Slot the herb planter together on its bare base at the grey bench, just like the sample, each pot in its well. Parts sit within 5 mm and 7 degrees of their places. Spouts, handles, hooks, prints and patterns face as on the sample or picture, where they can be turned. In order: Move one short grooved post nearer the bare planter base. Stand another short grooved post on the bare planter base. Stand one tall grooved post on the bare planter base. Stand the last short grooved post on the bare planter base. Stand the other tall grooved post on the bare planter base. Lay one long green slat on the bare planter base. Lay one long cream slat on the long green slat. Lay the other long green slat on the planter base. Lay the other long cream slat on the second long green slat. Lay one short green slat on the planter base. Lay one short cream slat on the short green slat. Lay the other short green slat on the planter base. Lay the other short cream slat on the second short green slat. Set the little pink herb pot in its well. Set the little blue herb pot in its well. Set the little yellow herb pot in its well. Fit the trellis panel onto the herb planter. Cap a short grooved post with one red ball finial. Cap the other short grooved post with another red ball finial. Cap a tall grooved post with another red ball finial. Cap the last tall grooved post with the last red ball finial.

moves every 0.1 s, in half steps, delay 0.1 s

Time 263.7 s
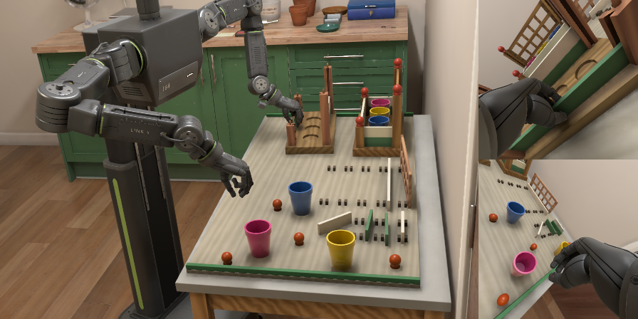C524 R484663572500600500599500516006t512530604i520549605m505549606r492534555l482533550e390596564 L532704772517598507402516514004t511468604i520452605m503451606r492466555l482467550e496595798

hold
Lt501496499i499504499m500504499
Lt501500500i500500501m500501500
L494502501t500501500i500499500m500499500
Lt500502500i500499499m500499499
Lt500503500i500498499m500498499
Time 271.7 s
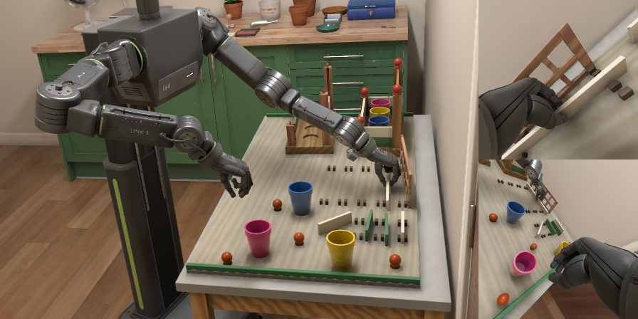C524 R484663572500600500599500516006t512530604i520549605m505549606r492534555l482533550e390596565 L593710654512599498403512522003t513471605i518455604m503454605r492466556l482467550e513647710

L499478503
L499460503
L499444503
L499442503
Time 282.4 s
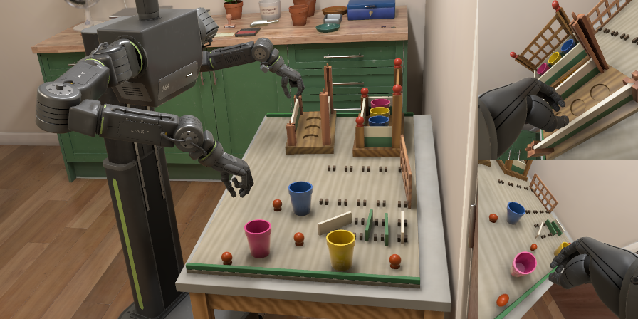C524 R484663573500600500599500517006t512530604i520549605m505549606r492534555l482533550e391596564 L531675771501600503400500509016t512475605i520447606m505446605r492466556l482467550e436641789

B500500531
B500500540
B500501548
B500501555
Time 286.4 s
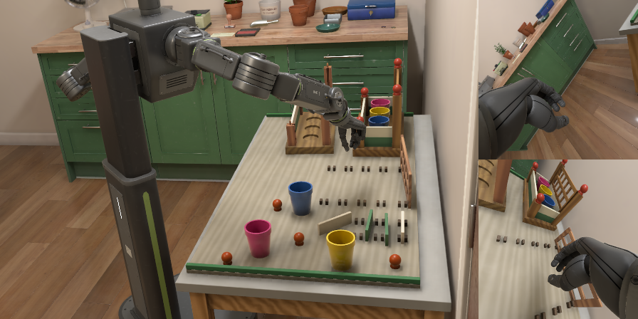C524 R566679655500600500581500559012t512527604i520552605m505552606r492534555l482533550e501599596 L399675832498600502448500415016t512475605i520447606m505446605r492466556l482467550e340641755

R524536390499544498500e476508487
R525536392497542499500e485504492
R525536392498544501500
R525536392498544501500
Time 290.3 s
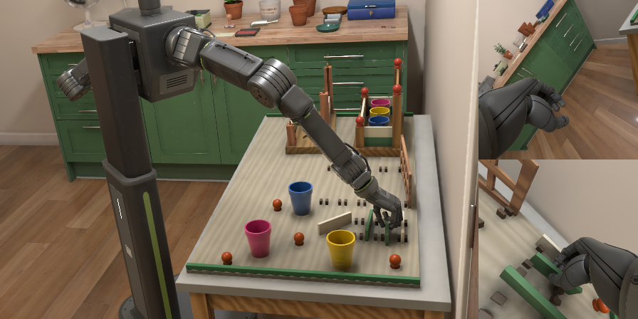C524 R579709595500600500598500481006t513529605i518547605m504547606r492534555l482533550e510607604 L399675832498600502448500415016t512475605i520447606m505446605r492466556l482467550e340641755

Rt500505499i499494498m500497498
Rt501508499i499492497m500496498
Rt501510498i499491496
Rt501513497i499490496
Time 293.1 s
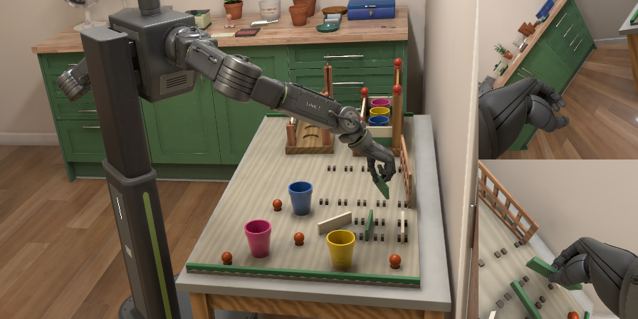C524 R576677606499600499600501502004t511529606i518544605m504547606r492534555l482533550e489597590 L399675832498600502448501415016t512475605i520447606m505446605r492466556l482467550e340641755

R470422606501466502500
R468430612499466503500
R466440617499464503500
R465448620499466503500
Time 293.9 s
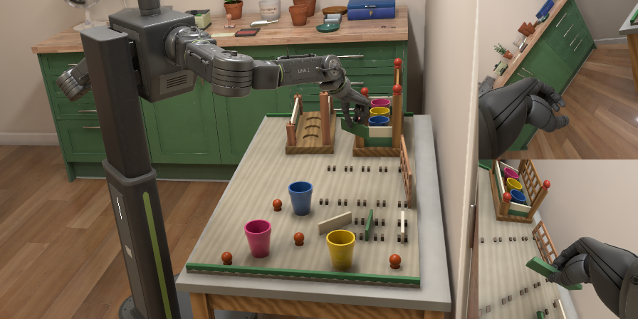C524 R564653648498600497589503545004t511529606i518544605m504547606r492534555l482533550e490595590 L399675832498600502448501415016t512475605i520447606m505446605r492466556l482467550e340641755

R463478630499466503500
R463482630499466503500
R463486630501466502500
R460490629501466502500
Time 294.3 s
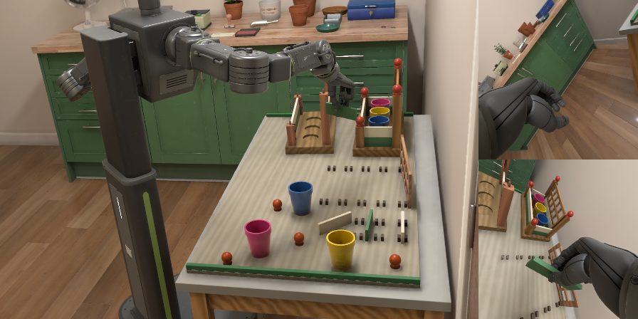C524 R558649668497600496579505561004t511529606i518544605m504547606r492534555l482533550e499595595 L399675832498600502448500415016t512475605i520447606m505446605r492466556l482467550e340641755

R460494629501466502500
R460494629499466503500e579506571 Le500500500
R462496628498466501500e580502582
R462498628500466500500
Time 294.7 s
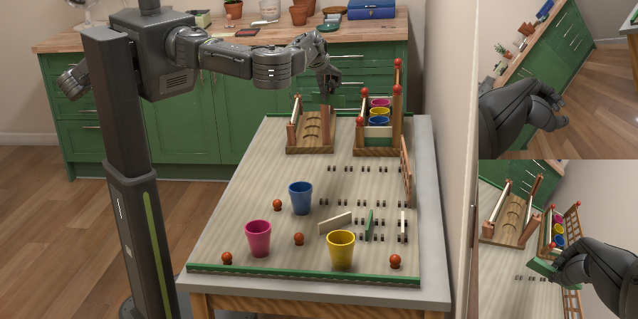C524 R552648691497600495565506576004t511529606i518544605m504547606r492534555l482533550e513597605 L399675832498600502448500415016t512475605i520447606m505446605r492466556l482467550e340641755

R460502627500466500500
R460504627500466500500
R461504626500468500500
R461506621500468500500
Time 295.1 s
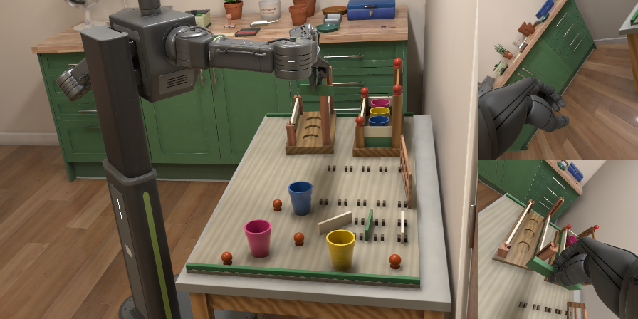C524 R545648714498600493547507588004t511529606i518544605m504547606r492534555l482533550e526598623 L399675832498600502448500415016t512475605i520447606m505446605r492466556l482467550e340641755

R467506601500474500500e536502596
R474504576500480500500
R485500544500488500500
hold
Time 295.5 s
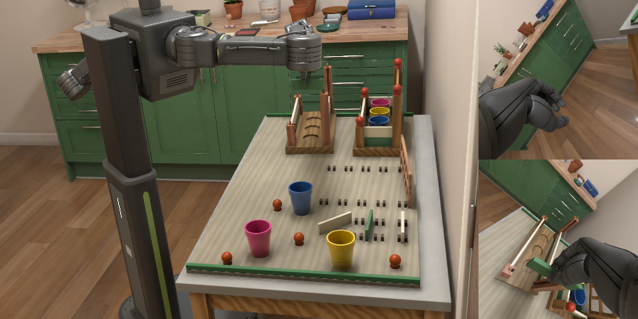C524 R539649735499600491531509595004t511529606i518544605m504547606r492534555l482533550e534599642 L399675832498600502448500415016t512475605i520447606m505446605r492466556l482467550e340641755

hold
R498498496503500501500
hold
R499500498
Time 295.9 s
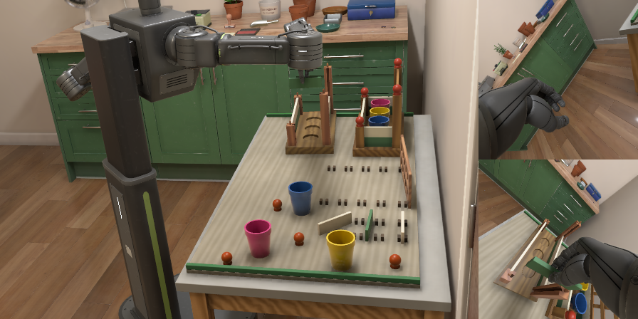C524 R539649736499600492529508595004t511529606i518544605m504547606r492534555l482533550e534599643 L399675832498600502448500415016t512475605i520447606m505446605r492466556l482467550e340641755

R499502498
R498508496
R496516495
R496522495501502497500
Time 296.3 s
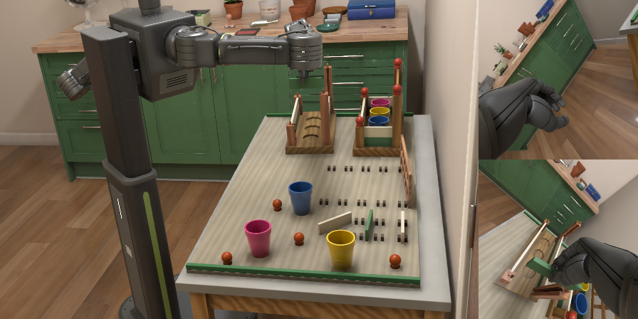C524 R539650736499600492529508595004t511529606i518544605m504547606r492534555l482533550e534600642 L399675832498600502448500415016t512475605i520447606m505446605r492466556l482467550e340641755

R497524497
R498520496
R498516496
R498512496
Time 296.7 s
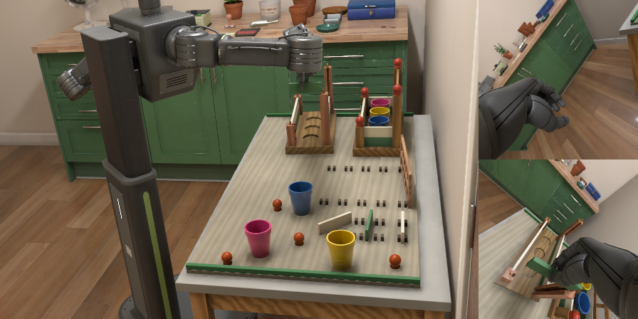C524 R538655736500600493530507595004t511529606i518544605m504547606r492534555l482533550e534601642 L399675832498600502448500415016t512475605i520447606m505446605r492466556l482467550e340641755

R499508498
R500506500
R500506500
R500508500
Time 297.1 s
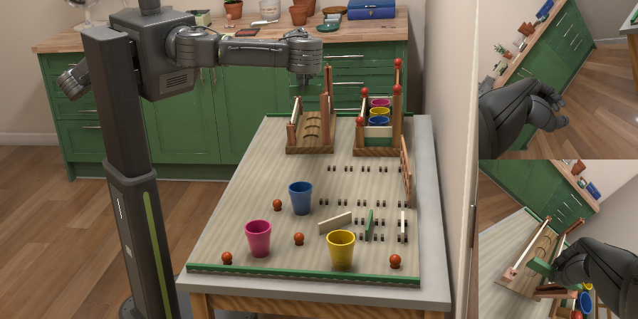C524 R538656736500600493530507595004t511529606i518544605m504547606r492534555l482533550e534602642 L399675832498600502448500415016t512475605i520447606m505446605r492466556l482467550e340641755

R499508498
R498506496
hold
hold
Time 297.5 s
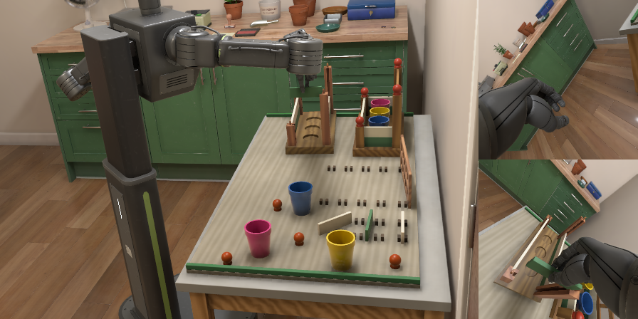C524 R538658736500600492530507595004t511529606i518544605m504547606r492534555l482533550e534603642 L399675832498600502448500415016t512475605i520447606m505446605r492466556l482467550e340641755

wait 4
R498498496
hold
hold
hold
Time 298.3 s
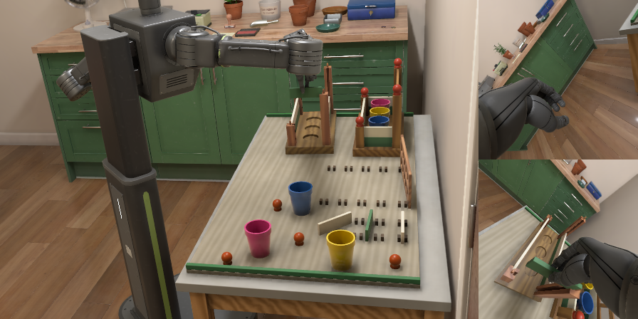C524 R538658736500600493530507595004t511529606i518544605m504547606r492534555l482533550e534603642 L399675832498600502448500415016t512475605i520447606m505446605r492466556l482467550e340641755

R499518498
R499538498
R499560498
R499570498498502501500
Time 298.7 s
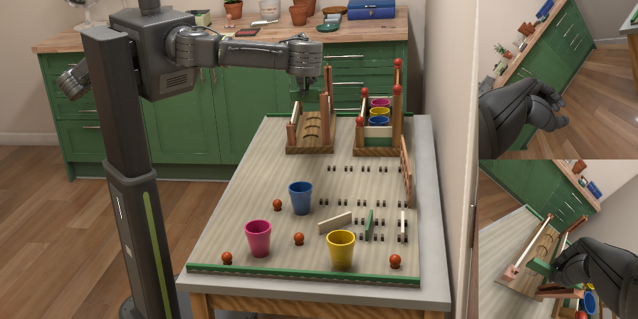C524 R538662736500600493530507595004t511529606i518544605m504547606r492534555l482533550e534604642 L399675832498600502448500415016t512475605i520447606m505446605r492466556l482467550e340641755

R501576497e499528512
R501576497
R499568498
R499556498t501503498i499499499m500498499
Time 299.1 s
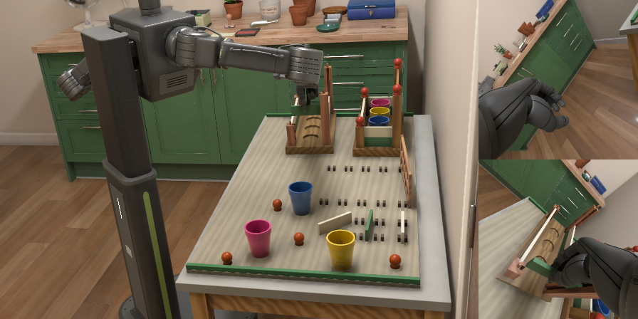C524 R539675736499600492531508595004t511529606i518544605m504547606r492534555l482533550e533609644 L399675832498600502448500415016t512475605i520447606m505446605r492466556l482467550e340641755

R499540498t501504496i499500499m499497499
R499524498t502506494i498502499m499496499
R499510498t503509492i499500498m499495498
R498504496t503511494i499498498m500494497
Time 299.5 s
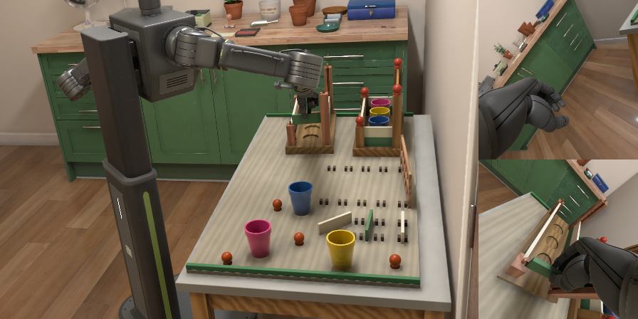C524 R539682736499600492531508595005t512529602i516546604m502547606r492534555l482533550e533614646 L399675832498600502448500415016t512475605i520447606m505446605r492466556l482467550e340641755

R501504497500502500500t503512496i501495498m501492496
R502504499500504500500
R501504497500502500500
R500504496500498500500
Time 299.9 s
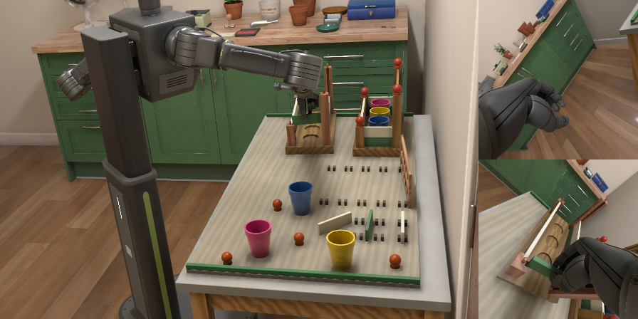C524 R539683736499600492532508595004t512529602i518545604m502547605r492534555l482533550e533614646 L399675832498600502448500415016t512475605i520447606m505446605r492466556l482467550e340641755

R498508496
R499508498500500500500
R497506499
hold
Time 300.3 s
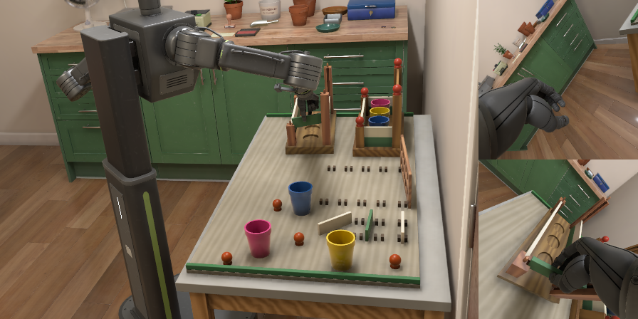C524 R539685736499600492531508595004t513529602i518545604m502547605r492534555l482533550e533615646 L399675832498600502448500415016t512475605i520447606m505446605r492466556l482467550e340641755

hold
R499500498
hold
R499502498
R501516497503502505500
R501534497503500512500
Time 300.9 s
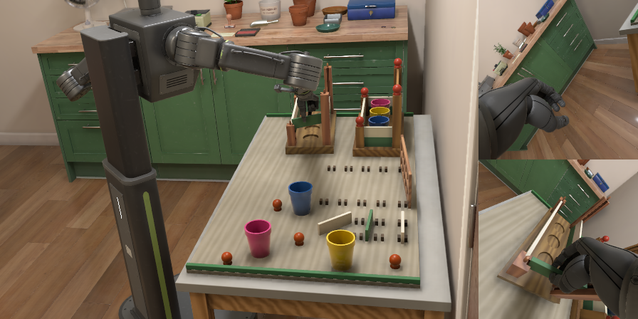C524 R539686736499600492531508595004t513529602i518545604m502547605r492534555l482533550e532615646 L399675832498600502448500415016t512475605i520447606m505446605r492466556l482467550e340641755

R503548497505500515500
R505556496506500517500
R503558497506500517500i500498501m502499500e497518512
R503556497506500517500i499495500m503498500
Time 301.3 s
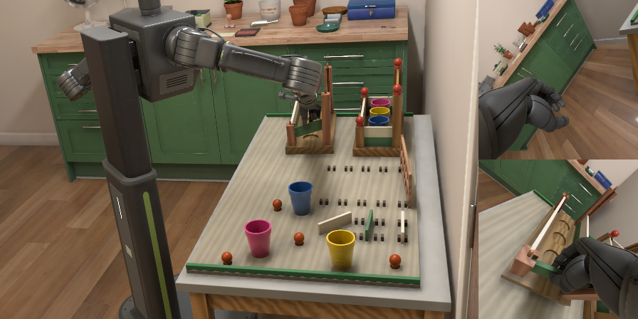C524 R539695735488599495530508595004t513529602i518545604m503547606r492534555l482533550e532619647 L399675832498600502448500415016t512475605i520447606m505446605r492466556l482467550e340641755

R501548497503500512500i499492499m503496499
R501536497503502507500i499490497m501493497
R501522497i499489496m499491496
R501510497i499491496m498490494
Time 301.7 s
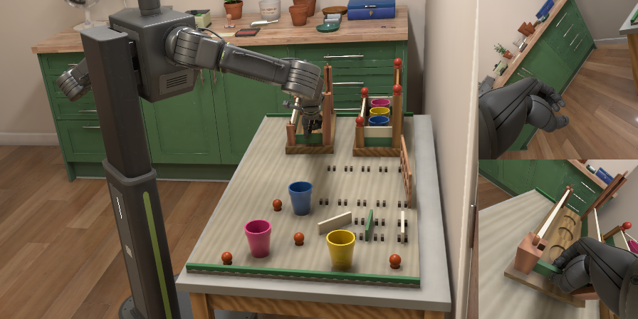C524 R539702735483599497530508595004t513530602i518545606m505547606r492534555l482533550e531621649 L399675832498600502448500415016t512475605i520447606m505446605r492466556l482467550e340641755

hold
hold
Ri501500499m501500500
Rt502509497i501501499m501500500
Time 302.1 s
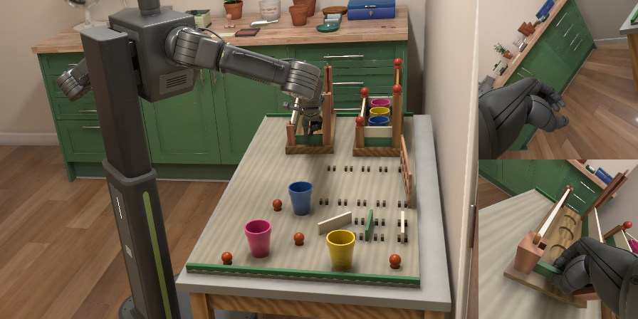C524 R539702736483599497530507595004t512529602i517544605m503546605r492534555l482533550e531622650 L399675832498600502448500415016t512475605i520447606m505446605r492466556l482467550e340641755

Rt501503499i500499500m500499500
Rt500499500i499499500m500499499
Rt500497500i499499500m499499499
Rt500497500i499500499m499501499
Rt500498500i499502500m499502500
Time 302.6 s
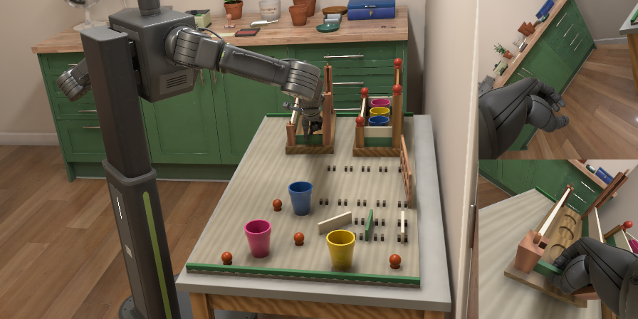C524 R539702736483599497530508595007t512527602i517546605m503548605r492534555l482533550e531622650 L399675832498600502448500415016t512475605i520447606m505446605r492466556l482467550e340641755

Rt500498500
Rt500500501
Rt500502500
Rt500503500
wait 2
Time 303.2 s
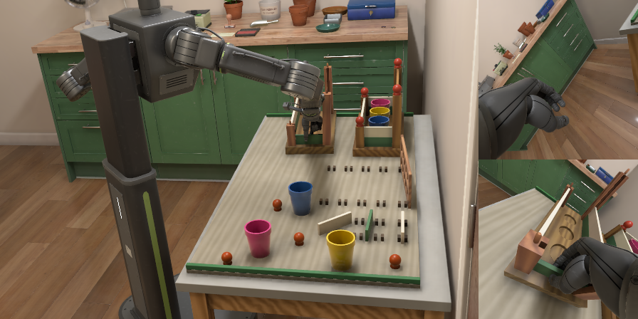C524 R539702735483599497530508595009t512527603i516548605m502550605r492534555l482533550e531622650 L399675832498600502448500415016t512475605i520447606m505446605r492466556l482467550e340641755

Rt500501500
R500488496t500496501i500507500m500507500
R499466494t500495501i502510500m502507500
R495456469501508502500t501494501i503508500m502506500
R483462431500520500500t501496501m502503500
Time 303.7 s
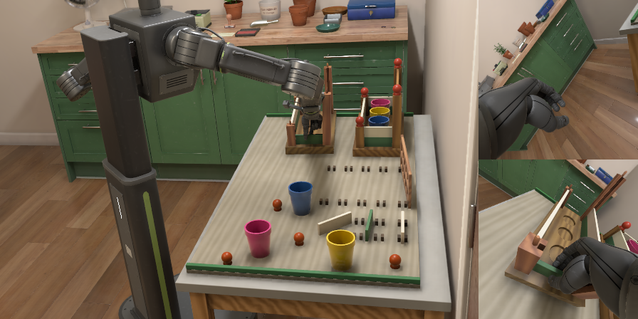C524 R539700735483598497530508595018t512524603i517555605m503556605r492534555l482533550e531621649 L399675832498600502448500415016t512475605i520447606m505446605r492466556l482467550e340641755

R480478395501530497500i502502500m502501500
R481492372501534497500i501501500
R492500358499536498500m499480496
R501500354497538497500m496468494
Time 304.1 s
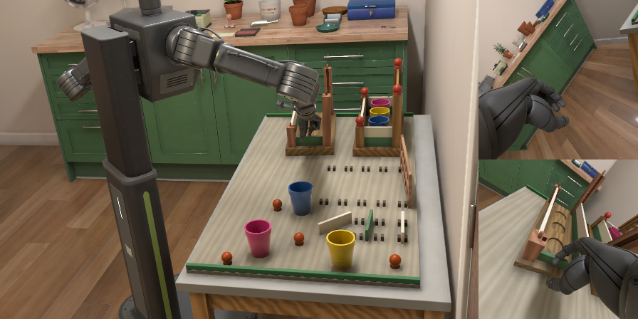C524 R536696719485599501545506589036t513521604i519558605m509582608r492534555l482533550e527618633 L399675833498600502448500415016t512475605i520447606m505446605r492466556l482467550e340641755

R513500357497538497500m496466492
R519500361497538497500m496468490
R525500365498538496500m497472490
R528498370498536496500m500497499
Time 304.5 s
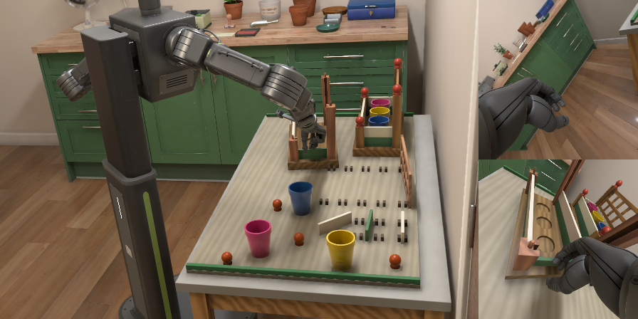C524 R538696694487599504564506576019t513521604i520558605m505549601r492534555l482533550e518613614 L399675832498600502448500415016t512475605i520447606m505446605r492466556l482467550e340641755

R532498373498536496500m501510505
R533500377497536497500m501512506
R536500378496536495500m500508504
R540500378496536495500
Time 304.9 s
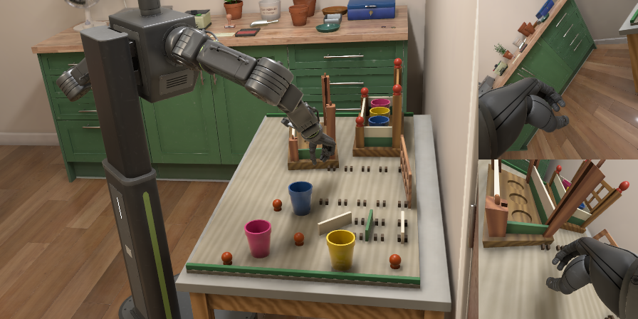C524 R545696669490599505581505558023t513521604i520558605m505556605r492534555l482533550e507603601 L399675832498600502448500415016t512475605i520447606m505446605r492466556l482467550e340641755

R542500377497534495500
R546502380498534496500
R546502381497536497500
R551502382497536497500
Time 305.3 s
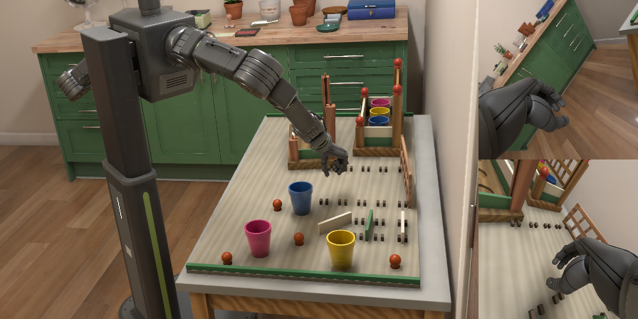C524 R553696647494600506592504539024t513521604i520558605m505557605r492534555l482533550e502597597 L399675832498600502448500415016t512475605i520447606m505446605r492466556l482467550e340641755

R552502383497536497500
R554502384497536497500
R558502387497536497500
R563502389494534496500
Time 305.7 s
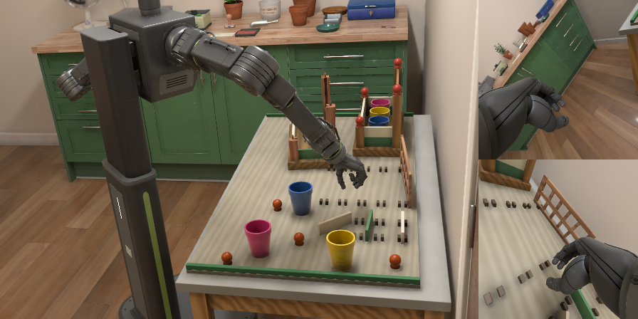C524 R563697626496600505598503517024t513521604i520558605m505557605r492534555l482533550e500595596 L399675832498600502448500415016t512475605i520447606m505446605r492466556l482467550e340641755

R569504393494534496500
R574506397495536498500
R582510405497536497500
R589512412495536498500
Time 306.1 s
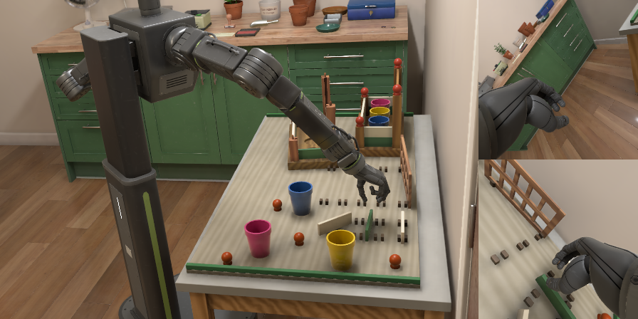C524 R574698609498600504600502498024t513521604i520558605m505557605r492534555l482533550e502598597 L399675832498600502448501415016t512475605i520447606m505446605r492466556l482467550e340641755

R585512427495532498500
R574508446495526498500e537550538
R551506468497518499500e530536532
R531502486
